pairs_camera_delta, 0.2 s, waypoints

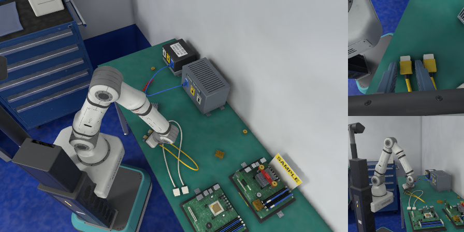R -134 110 1267, -51 15 85, 57 -68 46, 30. Base. Camera 1142, 2 -55 -84

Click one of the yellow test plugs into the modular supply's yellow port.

position x=+1 y=+1 z=+2 rotation rx=+0.0 ry=+0.1 rz=-0.1 | base forward=+0 left=+0 turn_left=+0.0
